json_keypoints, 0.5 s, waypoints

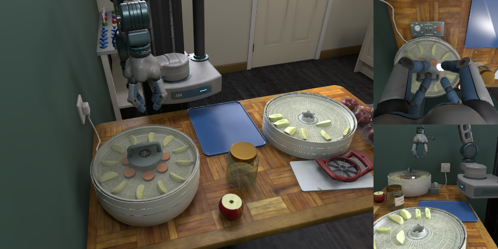R 424 -178 288, 1 0 -100, 78 63 1, 42, tips 0 -31 157, 30 0 157, 0 30 157, -30 0 157. Base. Camera 1193 -274 772, -77 21 -60, 30 95 -5
{"arm": {"points": [422.7, -178.4, 407.6, 399.9, -197.7, 287.3, 448.3, -158.9, 287.9], "thumb": [0.0, -30.6, 157.3], "index": [30.2, 0.0, 157.5], "middle": [0.0, 30.4, 157.3], "ring": [-30.0, 0.0, 157.2]}, "base": [0.0, 0.0, 0.000]}

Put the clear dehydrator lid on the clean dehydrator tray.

{"arm": {"points": [394.8, -164.4, 417.5, 371.1, -183.2, 297.4, 419.4, -144.5, 297.7], "thumb": [0.0, -30.5, 157.3], "index": [30.5, 0.0, 157.6], "middle": [0.0, 30.0, 157.5], "ring": [-30.2, 0.0, 156.9]}}
